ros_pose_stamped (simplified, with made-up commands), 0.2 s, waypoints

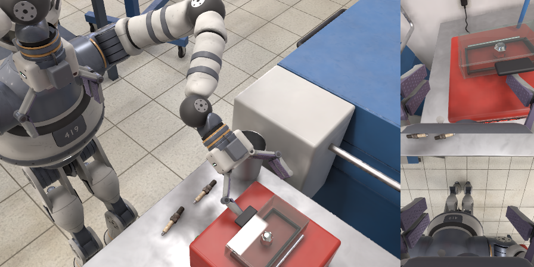R 272 -70 310, 0 0 -100, 0 -100 0, 120. L 593 148 130, 87 0 -50, -9 -98 -15, 120. Camera 800 -271 825, -46 49 -74, 73 69 0
right_pose: {position: {x: 0.2723, y: -0.0702, z: 0.3098}, orientation: {x: 1.000, y: 0.000, z: 0.000, w: 0.000}}
right_gripper: {position: 0.1200}
left_pose: {position: {x: 0.5933, y: 0.1481, z: 0.1300}, orientation: {x: -0.863, y: 0.075, z: -0.498, w: 0.045}}
left_gripper: {position: 0.1200}

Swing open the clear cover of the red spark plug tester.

right_pose: {position: {x: 0.2722, y: -0.0702, z: 0.3099}, orientation: {x: 1.000, y: 0.000, z: 0.000, w: 0.000}}
left_pose: {position: {x: 0.6053, y: 0.1484, z: 0.1580}, orientation: {x: -0.850, y: 0.074, z: -0.519, w: 0.046}}
